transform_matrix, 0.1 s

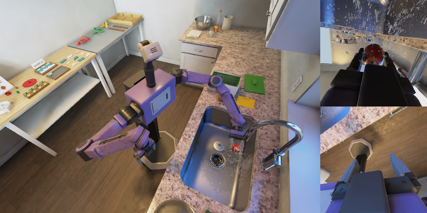R 324 -335 1159, 0 0 -100, 0 -100 0, 94. L 679 138 952, 42 -88 -22, 90 43 0, 56. Base. Camera 639 -480 1945, -48 43 -76, 73 68 -7
right matrix: 1.000 0.001 0.000 0.324 0.001 -1.000 0.001 -0.335 0.000 -0.001 -1.000 1.159; gripper: 0.094
left matrix: -0.094 0.902 0.421 0.679 0.200 0.432 -0.880 0.138 -0.975 0.002 -0.221 0.952; gripper: 0.056
base: 0.000 0.000 0.000

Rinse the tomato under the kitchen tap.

right matrix: 1.000 0.001 0.000 0.324 0.001 -1.000 0.000 -0.335 0.000 0.000 -1.000 1.159
left matrix: 0.000 0.908 0.418 0.677 0.246 0.405 -0.880 0.142 -0.969 0.103 -0.223 0.952; gripper: 0.051
